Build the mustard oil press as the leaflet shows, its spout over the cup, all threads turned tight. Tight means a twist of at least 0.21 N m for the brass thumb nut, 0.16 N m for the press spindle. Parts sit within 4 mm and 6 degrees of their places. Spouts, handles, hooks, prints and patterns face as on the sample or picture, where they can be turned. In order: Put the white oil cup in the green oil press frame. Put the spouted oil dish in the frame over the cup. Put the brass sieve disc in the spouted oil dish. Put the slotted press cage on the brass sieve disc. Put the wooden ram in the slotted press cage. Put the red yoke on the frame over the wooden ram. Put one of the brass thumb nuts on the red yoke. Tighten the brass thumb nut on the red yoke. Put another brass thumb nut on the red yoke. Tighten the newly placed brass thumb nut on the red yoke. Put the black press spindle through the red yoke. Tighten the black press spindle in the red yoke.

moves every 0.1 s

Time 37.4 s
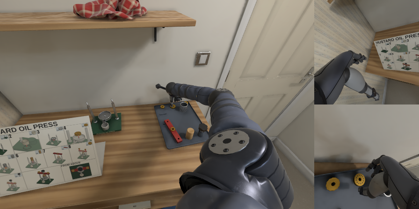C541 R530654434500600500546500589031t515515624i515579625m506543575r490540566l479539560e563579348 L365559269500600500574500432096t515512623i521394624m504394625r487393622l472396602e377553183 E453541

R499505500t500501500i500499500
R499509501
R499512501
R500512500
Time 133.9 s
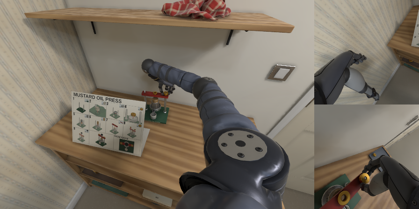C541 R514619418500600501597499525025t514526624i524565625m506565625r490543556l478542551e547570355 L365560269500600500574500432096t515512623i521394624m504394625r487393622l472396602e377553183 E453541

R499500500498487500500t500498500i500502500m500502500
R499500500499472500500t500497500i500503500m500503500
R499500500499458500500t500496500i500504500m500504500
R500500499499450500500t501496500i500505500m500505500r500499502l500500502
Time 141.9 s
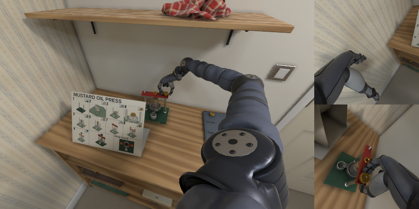C541 R514619418501600500404501527037t515521624i524572625m506573625r490540566l479539559e578562345 L365560269500600500574500432096t515512623i521394624m504394625r487393622l472396602e377553183 E453541

R498499500500466501500
R499501499500484501500
hold
hold
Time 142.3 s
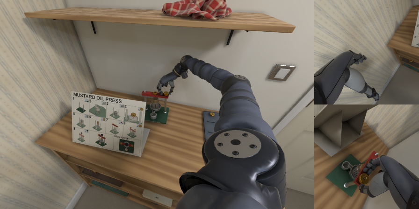C541 R514619417500600500400500505037t515521624i524572625m506573625r490540566l479539559e571565348 L365560269500600500574500432096t515512623i521394624m504394625r487393622l472396602e377553183 E453541

R501499499
hold
Rt500504500i500496500m500496500
hold
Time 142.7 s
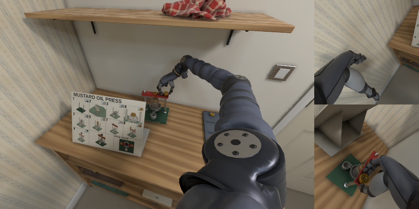C541 R514619417500600500400500505033t515523624i524570625m506571625r490540566l479539559e571565348 L365560269500600500574500432096t515512623i521394624m504394625r487393622l472396602e377553183 E453541

R501500500500501499500t500504500i500496500m500496500
Rt500499500i500496500m500496500
R500500500500501500500i500496500m500496500
R499500500500503500500t501506499i500498499m500498499
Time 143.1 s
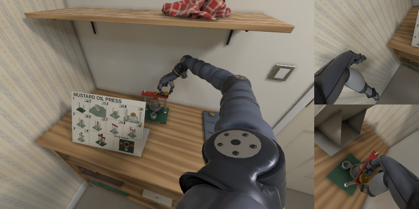C541 R514619417500600500400500507029t515523624i524566625m506566625r490540566l479539559e571565348 L365560269500600500574500432096t515512623i521394624m504394625r487393622l472396602e377553183 E453541

R500500500500507500500t501517496i499494498m500495498r500500498l500500498
R501500499500514500500t502522494i499492497m500493497r500500497l501500497
R500499499500522500500t502516496i499493498m500494498
R500499500500530500500t503516496i499491498m499493498r500500497l501501498
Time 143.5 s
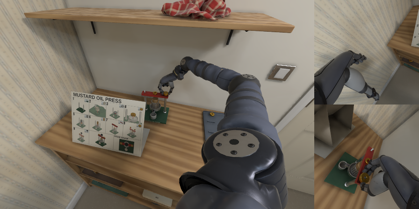C541 R514619417501600500405501532024t514527624i524566625m506566624r490540563l479539557e576563346 L365560269500600500574500432096t515512623i521394624m504394625r487393622l472396602e377553183 E453541

R499499500500536500500r500500497l500500498
R499499500501538501500l500500498
R499499500501537501500i498492498m500494498r500500497l500500498
R499500500500536500500t503520494i498490497m500493497l500501498
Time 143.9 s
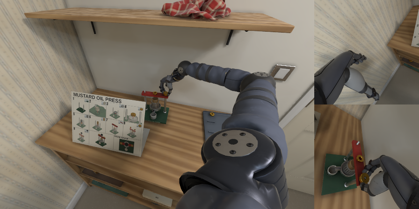C541 R514619417501600500434500575024t514526624i524565625m506565624r490540559l479540554e583559342 L365560269500600500574500432096t515512623i521394624m504394625r487393622l472396602e377553183 E453541

R499500500499538500500t504523493i498489497m500491496r500501497l500501498
R499499500500540500500t504524492l500501498
R499499500500542500500
R499500500500546500500i498488496r499501499l500501499
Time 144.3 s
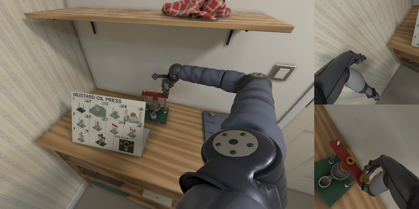C541 R514619417500600500487500599023t514527624i524565625m506565624r491541557l478541552e582560343 L365560269500600500574500432096t515512623i521394624m504394625r487393622l472396602e377553183 E453541

R499500501500550500500
R499499501500551499500
R499499501500544499500t506523493m500490496r500502499e465513516
R500499500500525499500
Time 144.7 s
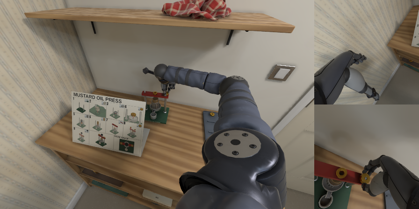C541 R514619417500600501549499587023t509527623i524564625m506566624r490543556l478542551e570566349 L365560269500600500574500432096t515512623i521394624m504394625r487393622l472396602e377553183 E453541

Rt511523493i498490497
R501499499499502500500
Rt512521494i498491497
R500499500499507500500t512528490i498487495m500487494
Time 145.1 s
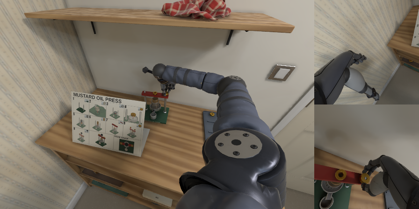C541 R514619417500600500551500586023t510527624i524564625m506566624r490543556l478542551e568566349 L365560269500600500574500432096t515512623i521394624m504394625r487393622l472396602e377553183 E453541

R500499500500521500500t512531488i497486495m499485494
R500499500500534500500t512531488i497485495
R500499500500539499500t513531488
R500499499500537499500m500485493
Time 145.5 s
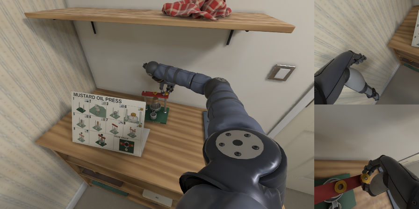C541 R514619417500600500585500553022t510527623i524564625m505566625r490543556l478542551e557570352 L365560269500600500574500432096t515512623i521394624m504394625r487393622l472396602e377553183 E453541

R500499498500529499500
R500500498500522500500t515531488m500484493
R500499498500519500500e482498503
R500499500500518500500t517531487
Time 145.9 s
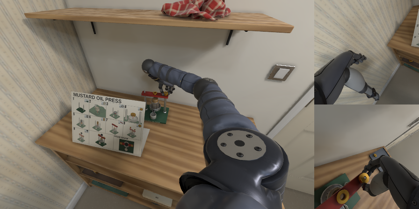C541 R514619417500600500596500527022t509528623i524565625m506564624r490543556l478542551e547571355 L365560269500600500574500432096t515512623i521394624m504394625r487393622l472396602e377553183 E453541

R499500501500516500500
R499500501500515500500
R500500500500514500500e486495502
R500500499500512500500
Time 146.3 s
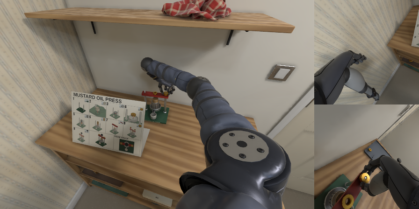C541 R514619417500600500600499504023t514528624i524565625m506566624r490543556l478542551e541570355 L365560269500600500574500432096t515512623i521394624m504394625r487393622l472396602e377553183 E453541

R500500499500510500500e491492502
R500500499500508500500
R500500499500506500500
Rt508529488
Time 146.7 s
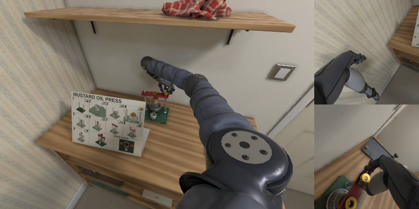C541 R514619417501600500600499495021t522529623i524564625m506566624r490543556l478542551e538568355 L365559269500600500574500432096t515512623i521394624m504394625r487393622l472396602e377553183 E453541

Rt502527489m499483492
hold
hold
R500499499500500500500t501528490m499484493
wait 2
Rt501528489
R500499499500500500500
hold
Rt500528489i498487495
